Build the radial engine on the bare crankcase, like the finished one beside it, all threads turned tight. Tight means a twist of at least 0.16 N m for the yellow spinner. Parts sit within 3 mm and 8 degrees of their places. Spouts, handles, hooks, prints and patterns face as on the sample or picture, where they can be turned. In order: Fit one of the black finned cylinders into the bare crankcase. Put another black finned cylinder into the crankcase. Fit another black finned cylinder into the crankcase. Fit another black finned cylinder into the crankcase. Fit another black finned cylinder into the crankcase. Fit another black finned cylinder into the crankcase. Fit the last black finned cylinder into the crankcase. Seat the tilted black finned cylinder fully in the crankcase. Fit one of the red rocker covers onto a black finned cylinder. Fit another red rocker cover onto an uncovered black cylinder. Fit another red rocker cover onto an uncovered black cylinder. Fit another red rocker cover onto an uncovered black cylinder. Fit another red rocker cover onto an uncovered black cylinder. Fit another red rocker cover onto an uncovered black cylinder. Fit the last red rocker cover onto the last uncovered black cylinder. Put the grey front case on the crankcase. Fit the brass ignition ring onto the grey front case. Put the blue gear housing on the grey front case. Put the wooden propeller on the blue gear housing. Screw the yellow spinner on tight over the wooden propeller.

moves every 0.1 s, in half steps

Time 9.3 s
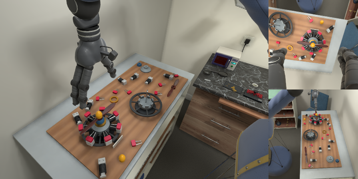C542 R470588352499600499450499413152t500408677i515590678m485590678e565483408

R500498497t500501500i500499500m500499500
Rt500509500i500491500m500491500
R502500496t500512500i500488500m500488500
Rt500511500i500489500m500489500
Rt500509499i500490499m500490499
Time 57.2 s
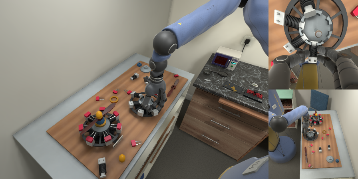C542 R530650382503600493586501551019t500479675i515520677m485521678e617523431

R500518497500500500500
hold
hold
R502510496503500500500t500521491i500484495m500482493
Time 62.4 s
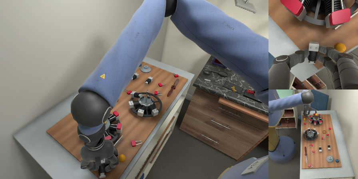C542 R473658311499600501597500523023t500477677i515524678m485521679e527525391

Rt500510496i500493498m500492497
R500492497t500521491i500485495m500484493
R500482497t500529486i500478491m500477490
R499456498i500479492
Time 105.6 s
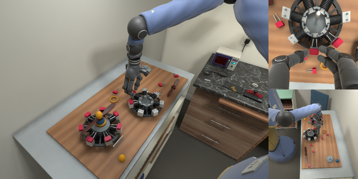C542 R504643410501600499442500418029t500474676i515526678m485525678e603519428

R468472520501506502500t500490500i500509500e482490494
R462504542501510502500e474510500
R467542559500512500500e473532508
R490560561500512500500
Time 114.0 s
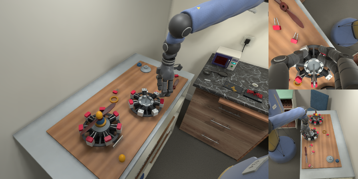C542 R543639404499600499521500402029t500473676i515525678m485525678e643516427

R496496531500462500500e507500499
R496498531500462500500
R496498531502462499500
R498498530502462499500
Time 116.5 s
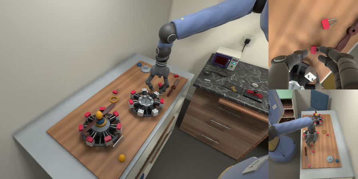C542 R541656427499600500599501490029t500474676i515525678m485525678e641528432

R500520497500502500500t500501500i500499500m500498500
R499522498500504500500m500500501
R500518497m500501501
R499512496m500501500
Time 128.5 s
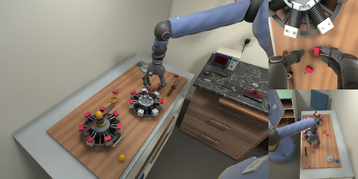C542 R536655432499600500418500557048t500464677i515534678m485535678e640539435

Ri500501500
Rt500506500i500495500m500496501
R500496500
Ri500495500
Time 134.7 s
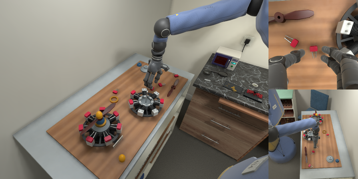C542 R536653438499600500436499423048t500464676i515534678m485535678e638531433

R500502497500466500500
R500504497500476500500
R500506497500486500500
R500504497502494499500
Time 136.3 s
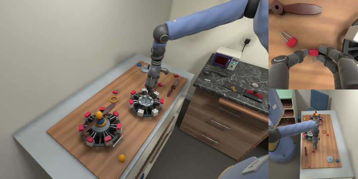C542 R536661438499600500446499416027t500474676i515524678m485523678e637534434

Rt500504500i500496500m500495500
Rt500504500i500496500m500495500
Rt500501500i500496500m500495500
R502500499i500499500m500498499
Rt500504498i500497499m500496498
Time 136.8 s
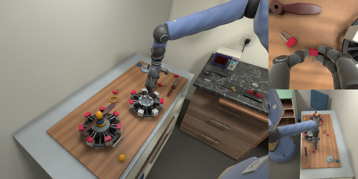C542 R536661438499600500446499416023t500476677i515521678m485521679e637534434

Rt500509497i500495498m500493497
R500498497t500510497i500494498m500493498
R500496497i500494498
R500490497i500493498m500493498
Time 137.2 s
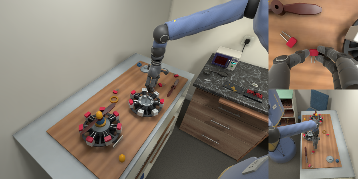C542 R536661438499600500446499416020t500478676i515521678m485520678e637534434

R499480496
R499464493500494500500
R501454492500486500500
R500456487500478500500
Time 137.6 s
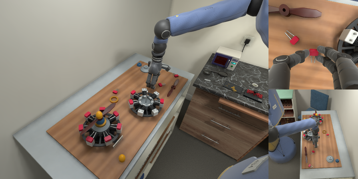C542 R537654437499600500452499412020t500478676i515521678m485519678e639531433

R499466483500470500500e502478493
R500470480500464500500
R501472479502464499500
R502474476502464499500
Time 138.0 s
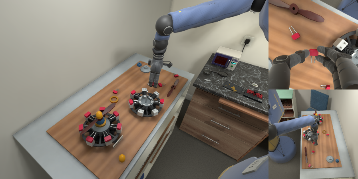C542 R537648433499600500476500403020t500478676i515521678m485519678e639526432

R500476474499464498500
R502478473499464498500
R502480473500464500500e504486495
R502480470500466500500e505484494
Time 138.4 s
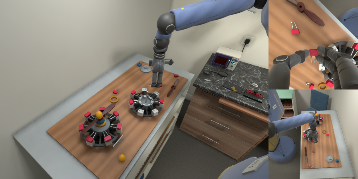C542 R537644428499600500504500400020t500478676i515521678m485519678e639523430

R502482470500466500500e504488495
R501484469500464500500
R501484469499464498500
R501484469499464498500
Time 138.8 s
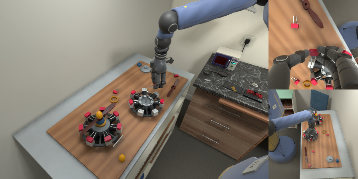C542 R537641422500600500530500405020t500478676i515521678m485519678e639520429

R503484468500464500500
R503486468500466500500e505490496
R503488468500466500500e502490496
R503494468500464500500e500494497
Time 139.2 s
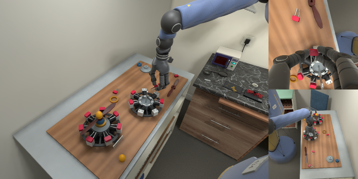C542 R538638415499600500555501416020t500478676i515521678m485519678e639517428

R501502469500466500500e498500501
R501512479500478500500e497506502
R500516490497490500500
R501510494
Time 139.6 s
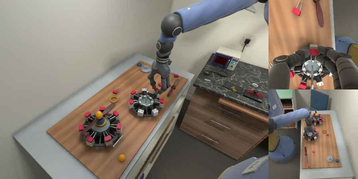C542 R538642412500600499566500425020t500478676i515521678m485519678e638517428

R500500497500500500500
hold
hold
hold
hold
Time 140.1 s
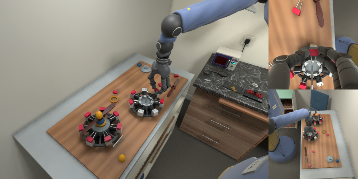C542 R538642412500600499566500425020t500478676i515521678m485519678e638517428

R499500498
R498502501501498502500
R498504501
R499504498
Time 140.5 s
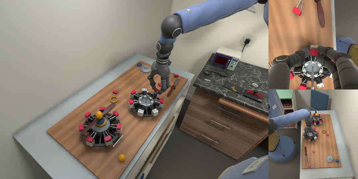C542 R538643412499600500567501425020t500478676i515521678m485519678e638518428

R499506496
R499508496
R500508497
R499510498
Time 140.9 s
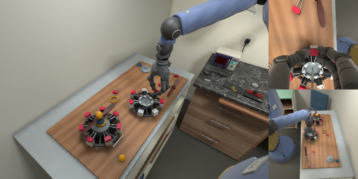C542 R538645412499600500567501425020t500478676i515521678m485519678e638519429

R499510498
R500508497
R500504497
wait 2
R500500497t500504499i500496499m500497499
R500496497t500499500i500499500m500499500
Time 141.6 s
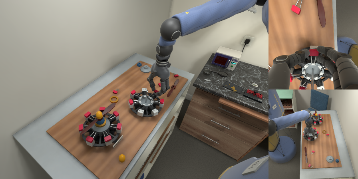C542 R538646412499600500567501425020t500478676i515521678m485519678e637520429

R500496497t500498500i500502500m500501500
R500494497t500497500i500503500m500503500
R499486496t500497500i500504500m500504500
R503476500t500492500i500509500m500510500
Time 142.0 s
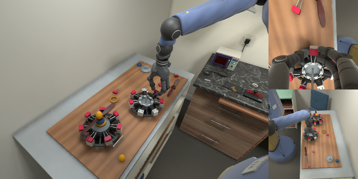C542 R538644412499600500567501425026t500475676i515523678m485522678e638519429

R521474517500494500500t500490500i500511500m500513500
R543480535500484500500t500491500e555502493
R555492548500474500500m500506500e565508492
R558504551500466500500e565518495
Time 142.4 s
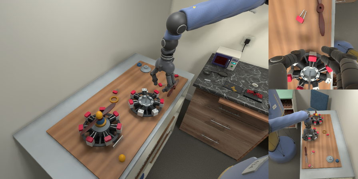C542 R546641419499600500575501433047t500465676i515534678m485534678e648519427

R559510553502462499500i500501500e560524496
R559510553502462499500e559524494
R555510554502462499500e553524494
R554512557502460499500e551522493
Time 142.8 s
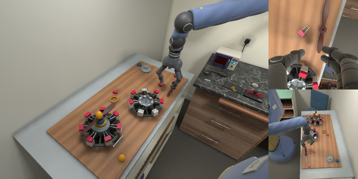C542 R558644432499600499591501457048t500464676i515534678m485535678e661524426

R551512559502460499500e543522494
R549512563502462499500e541520494
R546512563502462499500e536528497
R542510564502462499500e537544502
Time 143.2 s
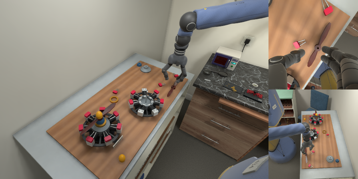C542 R569647446499600499599501486048t500464676i515534678m485535678e671528424

R540512568502462499500
R538512569502462499500
R536510569503460500500
R534512567501462502500
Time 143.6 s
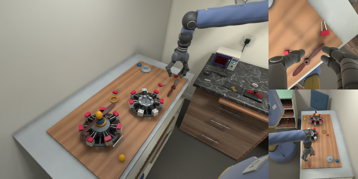C542 R578650461499600499599501515048t500464676i515534678m485535678e676534424

R532512567503464500500
R530512561502470499500e502526506
R519512541502480499500e501528507
R510512520
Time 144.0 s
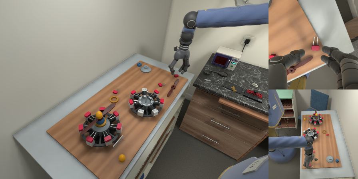C542 R585654474499600499593501537048t500464676i515534678m485535678e676538425

R504506505503498500500
hold
hold
hold
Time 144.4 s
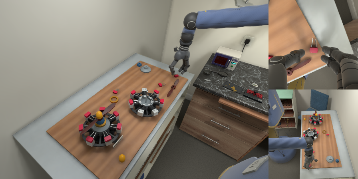C542 R585655475499600500593501537048t500464676i515534678m485535678e677539425

hold
hold
hold
R499494496
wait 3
R499500498t500504500i500495500m500495500
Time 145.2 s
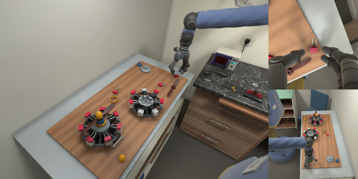C542 R585655475499600500593501537048t500464676i515534678m485535678e677539425

R499506498
R500514497500498500500t500504500m500495500
R500520497t500504500i500495500m500495500
R500518497t500504500i500495500m500495500
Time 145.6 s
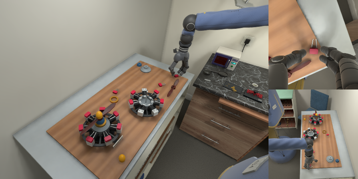C542 R585658475499600500592501538039t500468676i515530678m485530678e676540426

R500512497500500500500t500504500m500495500
R500506497t500504500i500495500m500495500
R499504496t500504500i500495500m500495500
Rt500504500m500495500
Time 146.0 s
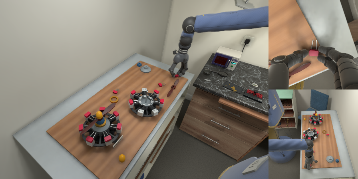C542 R585661475499600500592501538028t500473676i515524678m485523678e676541426

R500498497t500504500i500495500m500495500
Rt500504500i500495500m500495500
Rt500499500m500499500
Rt500502499i500498499m500498499
Rt500506498i500496498m500495498
Rt500511496i500494497m500493497
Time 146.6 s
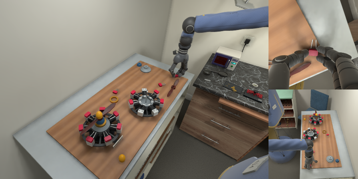C542 R585661475500600500592500538022t500476676i515520678m485520678e676541426

R500494497t500510497i500494498
R500486497i500494498
R498476491
R489466470
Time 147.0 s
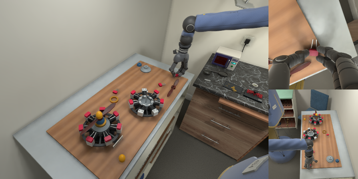C542 R585659475499600500592501538020t500477676i515520677m485519677e676541426

R479458443e504484495
R469460418500498500500e499482496
R464466401499496498500e500486497
R462472396499496498500e493490501
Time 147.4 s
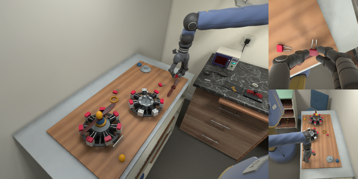C542 R579652459499600500592500539020t500477676i515520677m485519677e677537424

R462474396500496500500e490486500
R460476397498496501500e484484502
R459474395497496500500e478480504
R454476396497496500500e465480507
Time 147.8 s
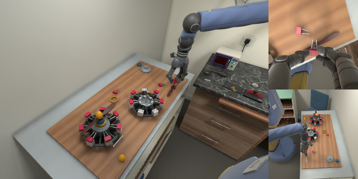C542 R571647440499600501591500542020t500477676i515520677m485519677e673533425

R450476397e456480509
R447474399498496501500e451474508
R445474401e445470507
R442476403497496500500e433468509
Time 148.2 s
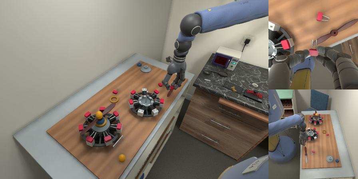C542 R559642416499600501590500544020t500477676i515520677m485519677e662525426

R441476404497496500500e425468508
R436476405498496501500e420466504
R435476406498496501500e413468502
R435480406e409470500
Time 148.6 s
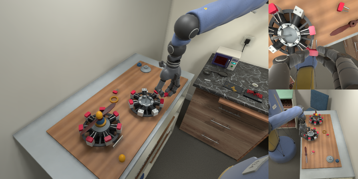C542 R546637396500600501588500547020t500477676i515520677m485519677e642516427

R435488406498496501500e405476498
R443506420e412490500
R455520436e427504504
R475526464e458516508
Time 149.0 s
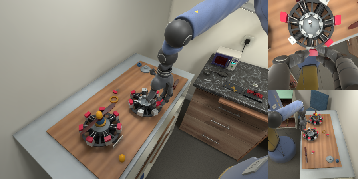C542 R534638379500600501587500548020t500477676i515520677m485519677e621512427

R492524486498498501500e486522508
R499512496e503516508
R500502497
hold
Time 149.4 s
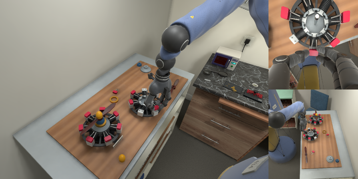C542 R533641377499600500587500549020t500477676i515520677m485519677e618514428

hold
R498502497500498500500
R497504500500496500500
R497506500500496500500
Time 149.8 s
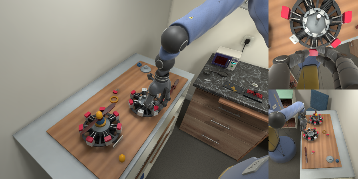C542 R532642378499600500586500551020t500477676i515520677m485519677e618515428

R499504498
R500506497
R500506497
R500510497
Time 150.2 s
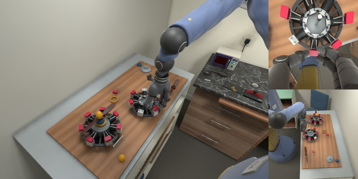C542 R532644378499600500586501551020t500477676i515520677m485519677e617516428

R500514497
R502514496
R502512496
hold
